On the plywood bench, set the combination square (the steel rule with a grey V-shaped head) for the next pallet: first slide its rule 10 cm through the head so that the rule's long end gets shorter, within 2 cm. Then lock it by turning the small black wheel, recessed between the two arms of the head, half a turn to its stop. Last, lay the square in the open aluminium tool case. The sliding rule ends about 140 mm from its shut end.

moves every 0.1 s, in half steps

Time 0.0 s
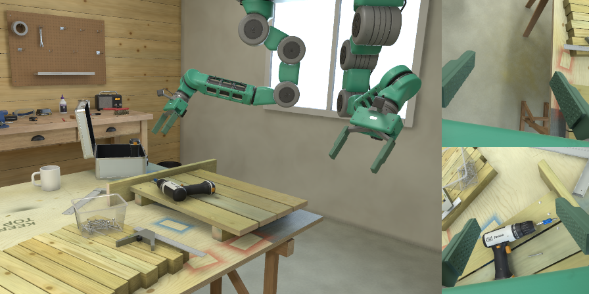C512 R443569627451578460455517587104e567528639 L582558482445575463436491576104e620532597

hold
B500499506
B499496520
B498492538
B497488553
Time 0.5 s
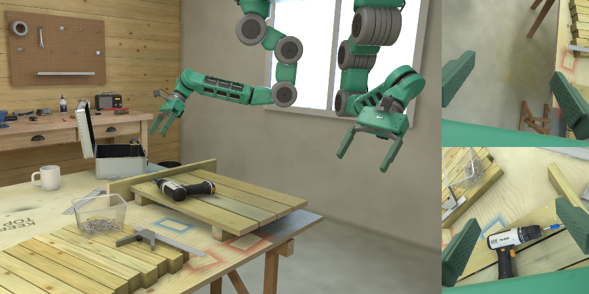C512 R442569621454578458450517585104e565528639 L587558483447575460432491572104e619532601

B496486562
B496486563
B497488557
B498492541
B499495524
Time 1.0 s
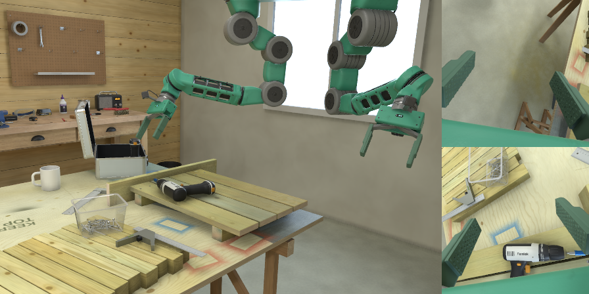C512 R437569598463578449433516573104e554528642 L608558494457575450418491557104e615532615

hold
hold
hold
hold
hold
hold
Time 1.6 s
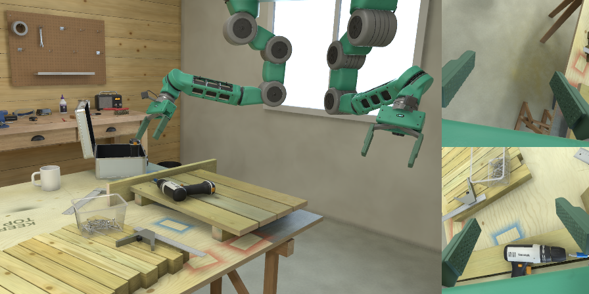C512 R437569598464578449433517572104e553528642 L608558494457575450418491556104e615532616

R500504500 L500504500
R500516500e500516500 L500516500e500516500
R500534500e500534500 L500534500e500534500
R500548500e500546500 L500548500e500546500
R500554500e500546500 L500556500e500546502
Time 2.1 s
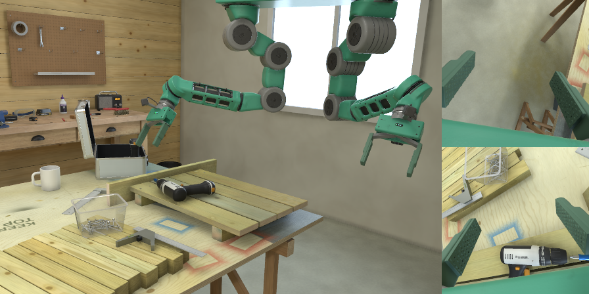C512 R437577598464578449433517572104e553534642 L608565494457575450418491556104e615538616

R500554500e500546500 L500554500e500546502
R500550500e500546500 L500548500e500546502
R500544500e500546500 L500542500e500544500
R500542500e500544500 L500542500e500544500
R500542500e500544500 L500542500e500544500
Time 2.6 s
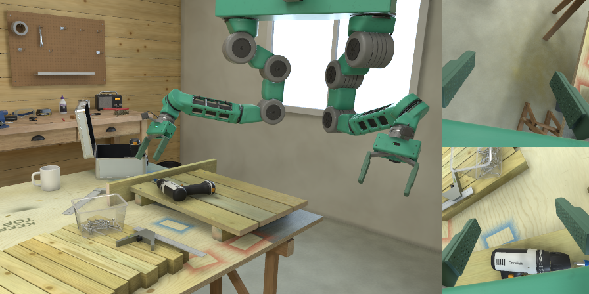C512 R437589598464578449433517572104e553546642 L608578494457575450418491556104e615549616

R500538500e500542500 L500538500e500544500
R500528500e500542500 L500528500e500542498
R500514500 L500516500
hold
L500500500
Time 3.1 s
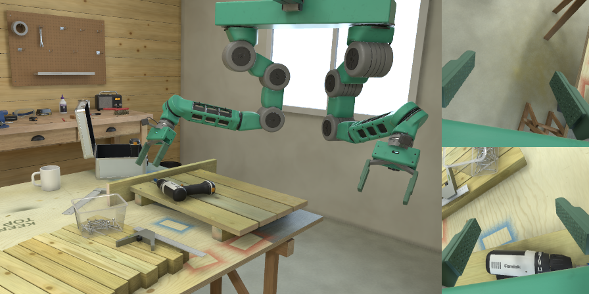C512 R437593598464578449433517572104e553553642 L608582494457575450418491556104e615557616

hold
hold
R503502490508484508460e498514506 L494502500498502498460e500498500
R503504480515470519460 L484502501498506496460
R503504472521458527460 L474504501496510494460
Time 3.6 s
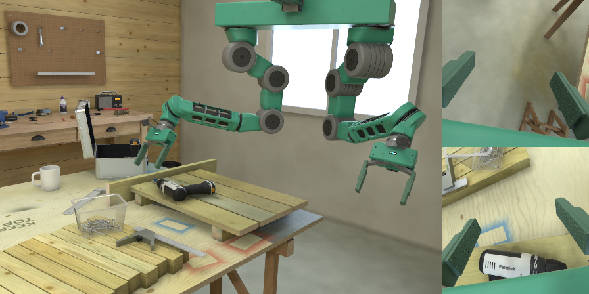C512 R437594595464578449423506563104e552555643 L606583494457575450419493558104e615557616

R504502468523452529500 L466506500494514492500
R504504468524448531500 L456510502493518490500
R502502468524450531460 L446510501493522488460
R504504468524448531460 L442510501491524485460
R504504468524450531460 L442512499491524485460
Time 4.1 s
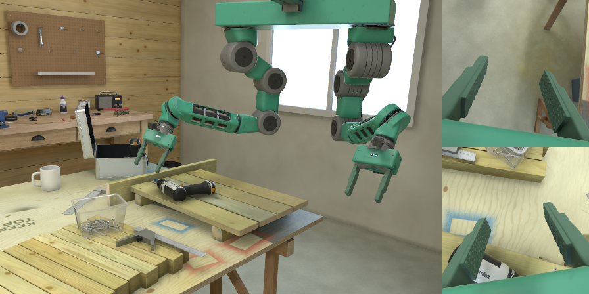C512 R438595587465580450406472520067e549558647 L594585495457577453431506572066e623557617

R506504468524448531460 L440512501491524485460
R504502468525448529460 L442510501493524486460
R504504466525448529460 L442510501491524485460
R504504466523448529460 L442510501491524487460
R506504468523448529464 L442512501493524488466
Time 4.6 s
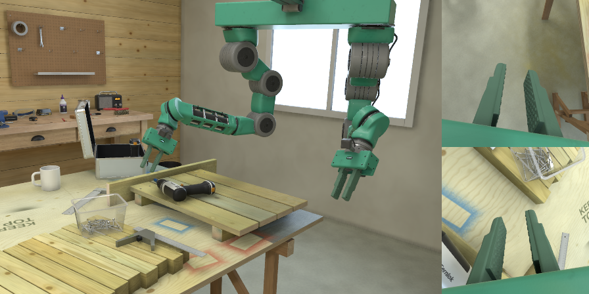C512 R439596579466581452420449470022e545560650 L579588495457579456449519584021e631560612

R504504468525448529500 L442510501491524485500
R504504466525448529500 L440510501491524485500
R504504468525448529500 L442512503491524485500
R504504468523446529500e488504501 L442512501493524486500e502524458
R504502466523446529500 L442512501493524486500
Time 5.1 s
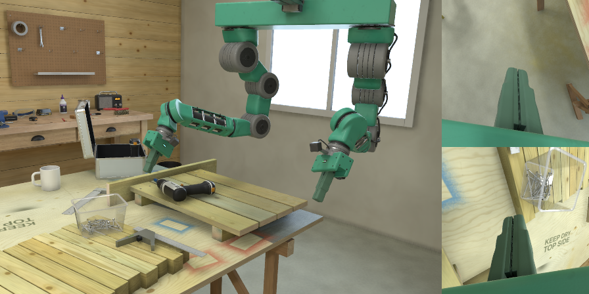C512 R440597570467582454459443429000e539562651 L564592495459581459471531590000e634563603

R504504468523448527500 L442510499491524487500
R504502466525446529500 L442510501491526487500
R504504468525446527500 L442510501493526488500
R504502466523446527500 L440510501493526488500
R504504468523446527500 L440512501493526488500
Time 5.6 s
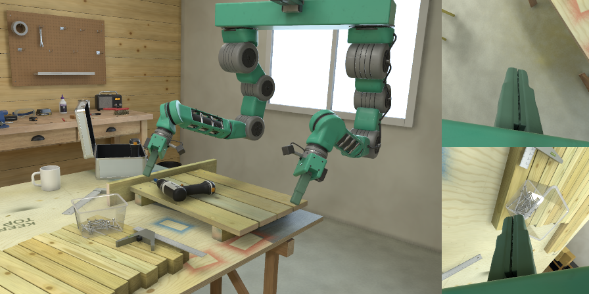C512 R440598562467584456506455411000e533564649 L550594495459583461493540592000e631567593

R504504468523446527500 L442512501493526490500
R504504466523446527500 L442510501493526490500
R504504466523446527500 L442510501491526489500
R506504468523444527500 L442512501491526489500
R506504468523444525500 L442512503493526488500
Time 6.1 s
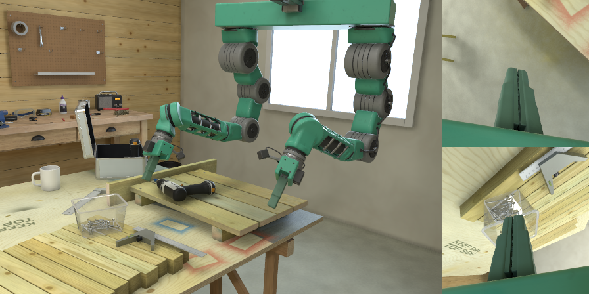C512 R442599553468585458561484422000e527566646 L533597496459584465521546586000e625568584

R504502468521446525500 L442510501493526488500
R502502466521446525500 L440510501493526490500
R504502468523446527500 L444512501493526490500
R504504468523444527500 L444512501493526490500
R504504468523444525500 L444516499493524490500
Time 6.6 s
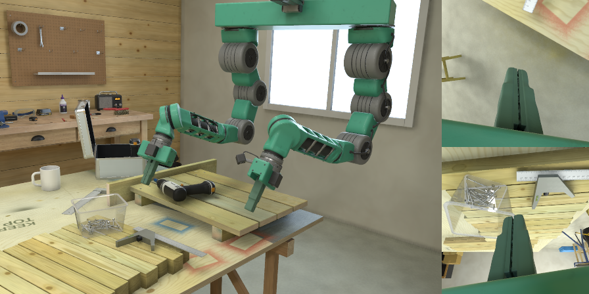C512 R442599546469586459589512456000e522567642 L520600496460586468543548576000e616568575

R504504468521444523500 L444522499493524490500
R504504468521446523500 L448526497493524490500
R504510468521444525500 L452532497492524492500
R502514468521444525500 L458540496492520492500
R502522470521444523500 L464546494494518494500
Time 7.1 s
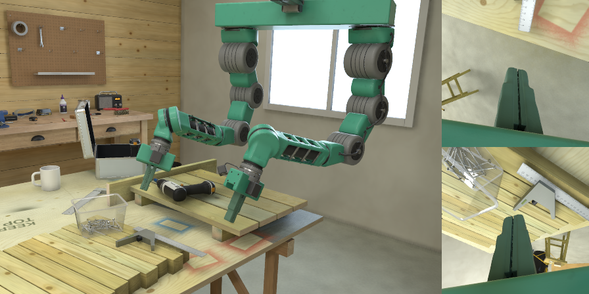C512 R443601537470587461593536507000e518568636 L507607495462587470561548562000e607567570

R499530472523444523500 L470548492496516494500
R495540472521444525500 L476548491496514496500
R493552472521444525500 L482544493496510496500
R491562478521444523500 L490538495498506498500
R491560482517454519500 L494526498498504498500
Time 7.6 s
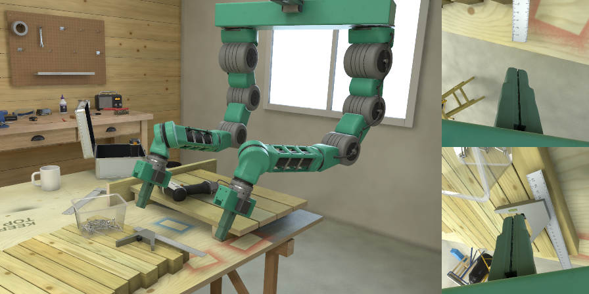C512 R441615530471588463564547561000e514569631 L501620493462588472570547554000e602567567

R491548487511468513500 L496516496
R496528494506482508500 L498508500500502500500
hold
L500500500
hold
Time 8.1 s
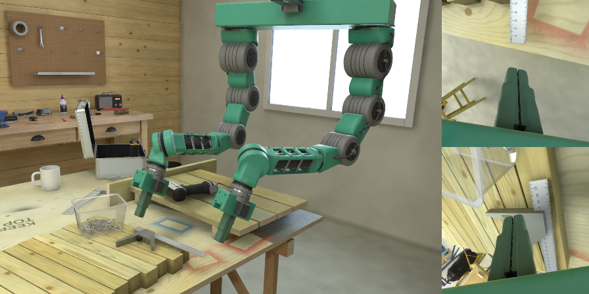C512 R441620529471588463554547569000e513570630 L501621493462588472571547553000e601567566

R498502500 L498502498
R490516495 L492514498
R482532493 L484530497
R480544491 L478538495500498500500
R482548491500498500500 L478542495
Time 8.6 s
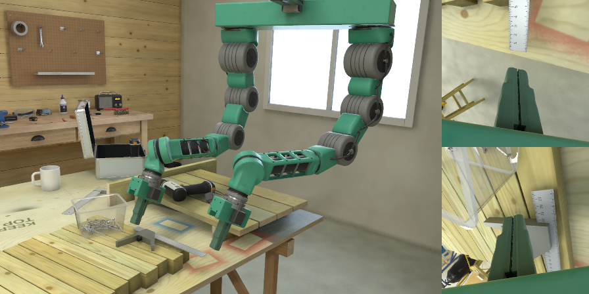C512 R437626527471588463555547569000e512570628 L497627492463588472570547553000e599566565

R492544492 L486540497
R501534490 L492534502
R515522485 L492518504
R527510477 L490508507
R538498470 L483498511
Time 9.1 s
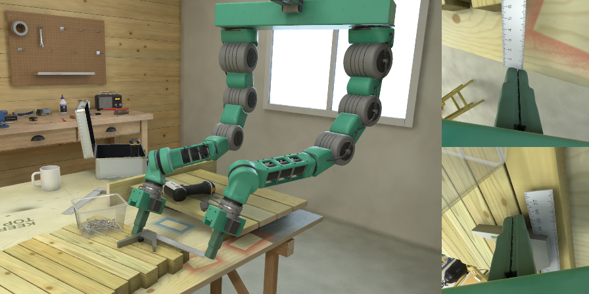C512 R440633523471588463554547570000e511570625 L494633493463588472570547553000e596566563

R544498466 L479500517
R546498466 L477500519
R544500464 L477500517
R542500468 L481498513
R533498474 L490498507
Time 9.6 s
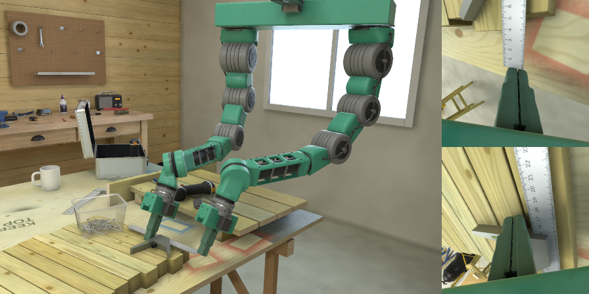C512 R451633515471588463554547570000e511570623 L489633497463588472570547553000e593565564

R517496487 L504492496
R504490496 L521480487500500500540
R498482502 L539458480500500500540
R500472500 L551438479500500500540
R507474488498500498500 L555426481500500500540
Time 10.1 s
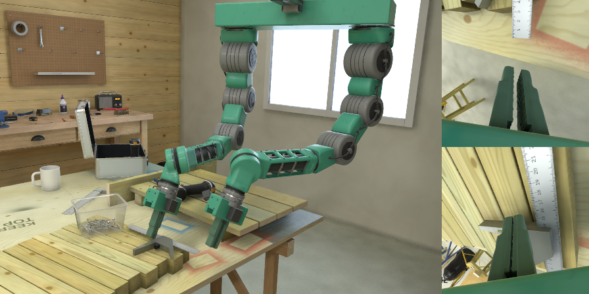C512 R452628514471588463554547570000e512570623 L497623493462588472570547553012e598566565

R515476473496500494500 L557420485500500500540
R522486461496500492500 L557420487500500500534
R524494457494500494500 L557418487
R524502461494500494500 L555420487
R520502469496500494500 L551426489
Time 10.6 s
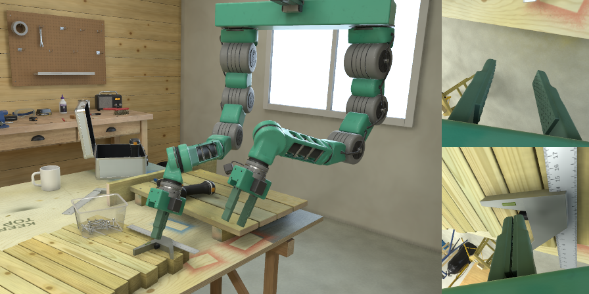C512 R458626504476588459557547568000e510568618 L512603490462588471570548553050e606566568

R511504481 L538444492
R505508490 L526462493
R502508498 L514482497
R500502500498500500500
hold
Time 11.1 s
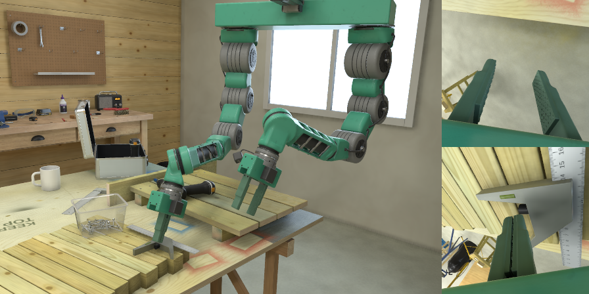C512 R459627502477588458557547567000e510568616 L516596489462588471570547553050e608565568

hold
R500510498
R500520498
R502524500500498500500
R504522502
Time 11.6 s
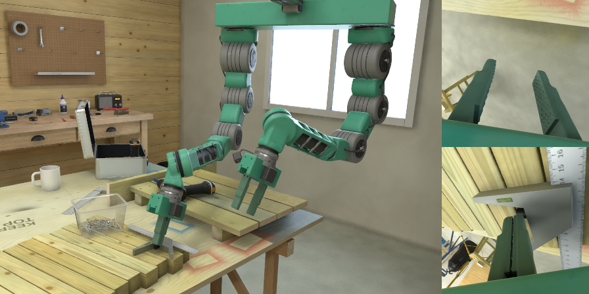C512 R459629502477588457557548567000e510568616 L516596489462588471570547553050e608565568

R502524504
R500522506
R497522510
R493520512
R493520514
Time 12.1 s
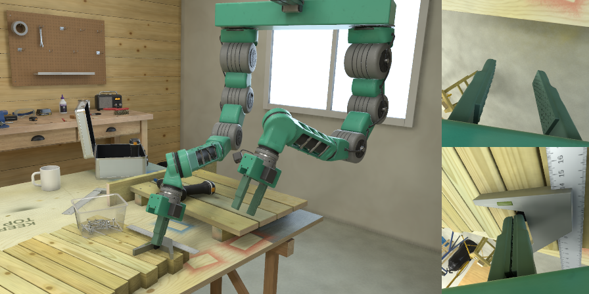C512 R458630502477587457557548567000e510568616 L516596489462588472570547553050e608565568

R495522512
hold
L502500500
R502522506
hold
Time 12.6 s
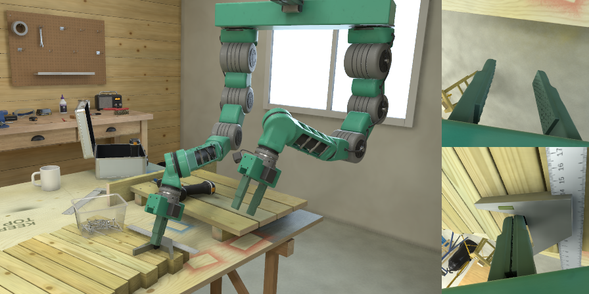C512 R457630503477587457557548567000e510568617 L516596489462588471570547553050e608565568

R502518506
R504504504
R504492504
R506488498
R506490492
R505494488
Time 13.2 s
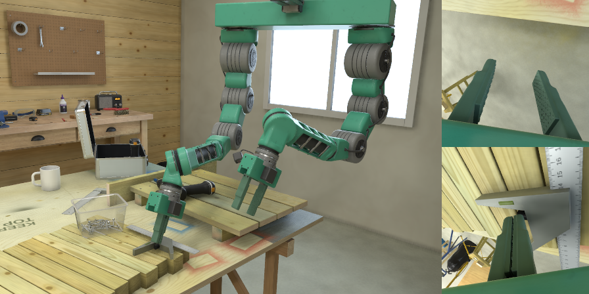C512 R458628503478588458557547568000e510568616 L516596489462588472570547553050e608565568

R504502494
R504508498
R502514500
R502518498
R502522502
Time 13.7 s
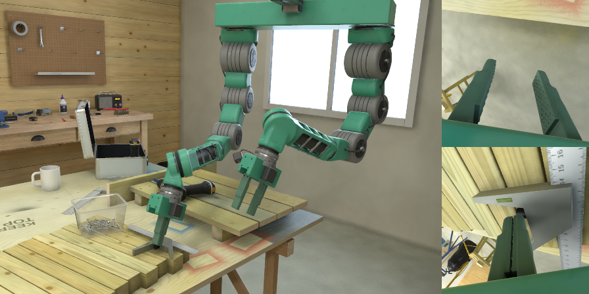C512 R459629502477588458557547567000e510568615 L516596489462588471570547553050e608565568

R502522504
R500520506
R497520510
R493520512
R491520514
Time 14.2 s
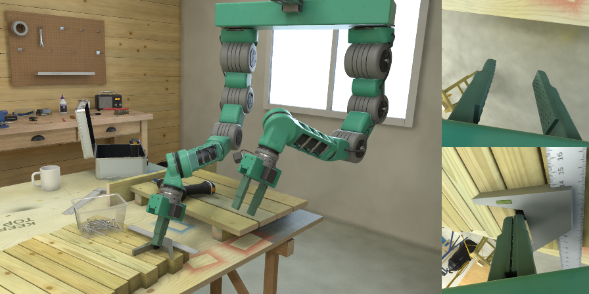C512 R458630502477587457557548567000e510568616 L516596489462588471570547553050e608565568

hold
R500520508
R502518506
R502508506
R504494504
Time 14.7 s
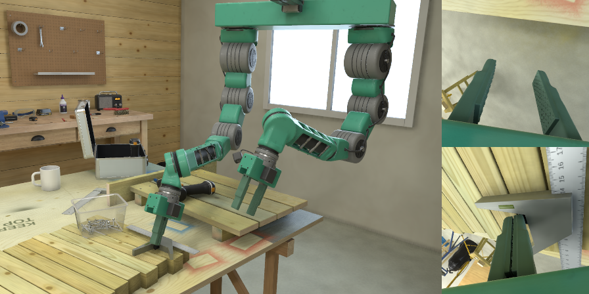C512 R457629503477587457557548567000e510568616 L516596489462588471570547553050e608565568

R506490500
R506490494
R504496492
R504502494
R504510498
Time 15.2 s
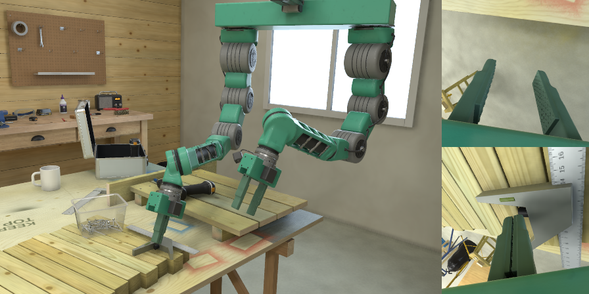C512 R458628502478588458557547568000e510568616 L516596489462588471570547553050e608565568

R504514498
R502516500
R504522502
R502524504
R500522506
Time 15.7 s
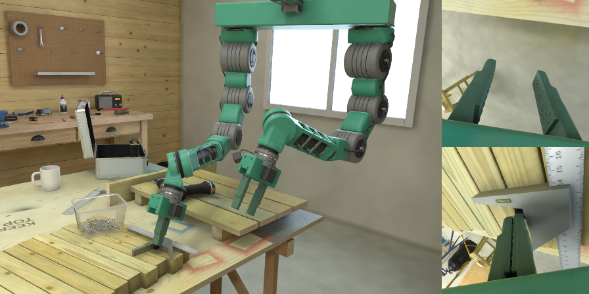C512 R459629502477587457557548567000e510568616 L516596489462588472570547553050e608565568

R498522508
R493522512
R491522512
R491524514
hold
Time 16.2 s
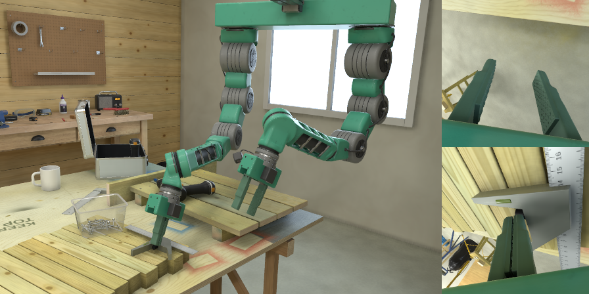C512 R458629502477587457557548567000e510568616 L516596489462588471570547553050e608565568

hold
hold
R499508512
R499496512
R497488510508500496500
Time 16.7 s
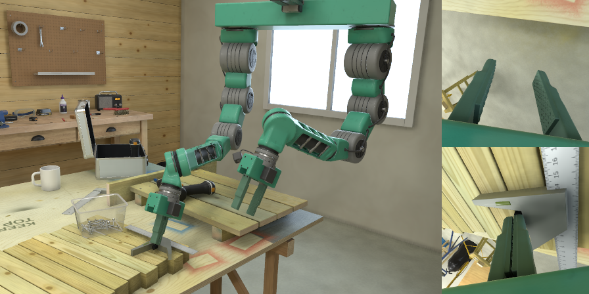C512 R457629503478588458557547568000e510568616 L516596489462588472570547553050e608565568

R494482504512500495532
R486484501518500491500
R482492505525502489500
R480498507529502487500
R482500505529500487500
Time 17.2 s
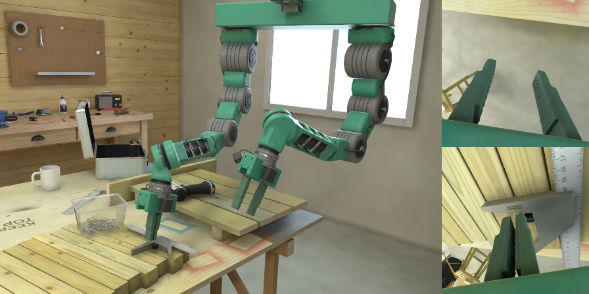C512 R454626504486596476561528574008e504563607 L516596489462588471570547553050e608565568

R484500505527500487500
R486498505524494491500
R490498505518458501500
R498500502514416509500
R502502502511394511500
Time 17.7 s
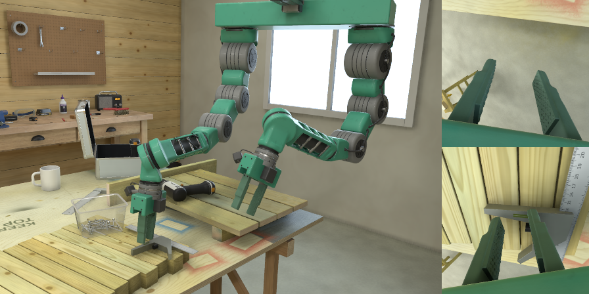C512 R451626505491599489527513595032e499557597 L516596489462588471570547553050e608565568

R500500498509390513500
R498500500507388512500
R500500502509390513500
R500500502509390513500
R500500498509396513500
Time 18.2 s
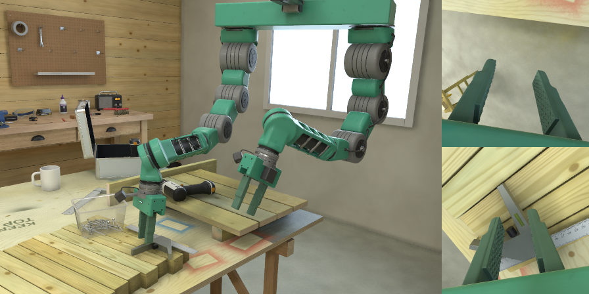C512 R451626505492599489435503576032e499558597 L516596489462588471570547553050e608565568

R500500500506430508500
hold
R500500500
hold
R500504500500500500497
R498516500
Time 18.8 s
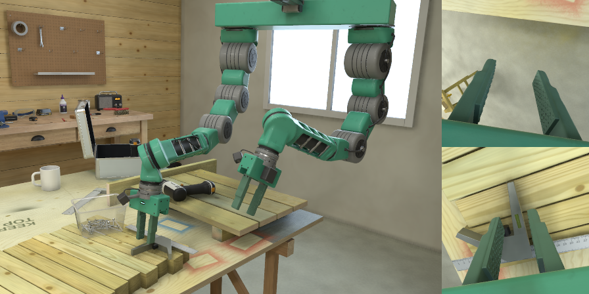C512 R451627505491599489420500561032e499558597 L516596489462588471570547553050e608565568

R496532498
R496536498
R500534500
R500520500
hold
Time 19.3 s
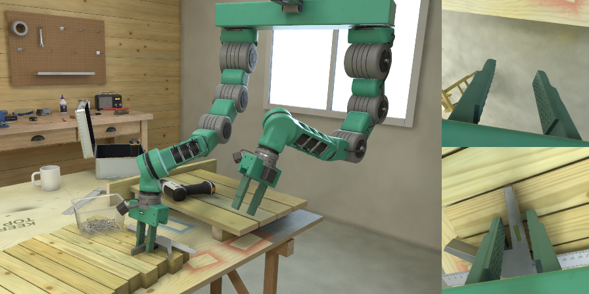C512 R451633505491599489420500561029e498558596 L516596489462588471570547553050e608565568

hold
R500504502500500500471
hold
hold
hold
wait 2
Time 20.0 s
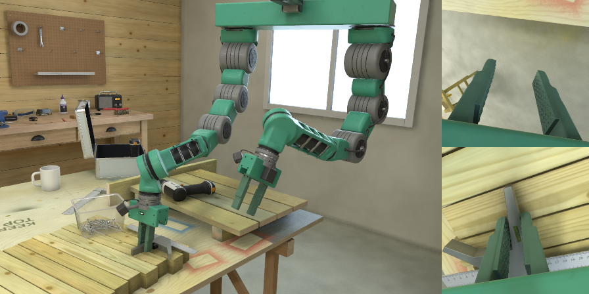C512 R451634505491599489421500561016e498558596 L516596489462588471570547553050e608565568

hold
hold
hold
hold
R502486500
R502470500
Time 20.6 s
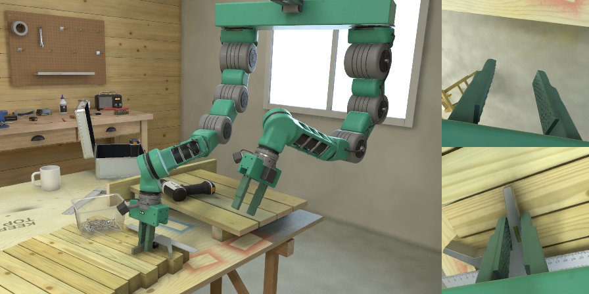C512 R451634505491599489421500561015e498558596 L516596489462588471570547553050e608565568

R508448504
R513430511
R523414517
R525404521
R524402531500502500500e517508529
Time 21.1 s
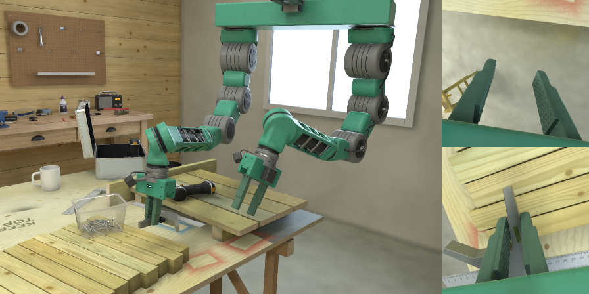C512 R456613509491599488420500561015e501559601 L516596489462588472570547553050e608565568

R522408545498504502500e518512537
R515426565494506506500e525522557
R504440580490508507500
R499452594489510509500
R495456598487512511500
